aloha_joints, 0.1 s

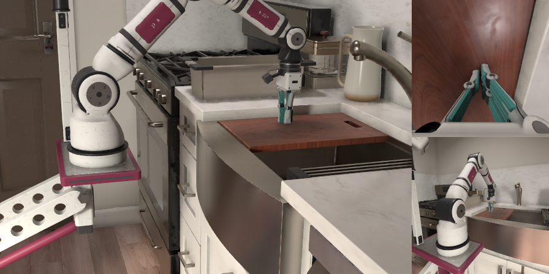R joints -3 38 -2 86 1 57 1, 898 25 899, -2 0 -100, 0 100 0, 4. Torso joints 323. Camera 177 -1567 1355, 27 92 -29, 96 -28 1
[-0.060, 0.665, -0.028, 1.492, 0.022, 1.000, 0.024, 0.03, 0.323]

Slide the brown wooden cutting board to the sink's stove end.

[-0.046, 0.616, -0.015, 1.455, 0.039, 1.086, 0.010, 0.33, 0.324]
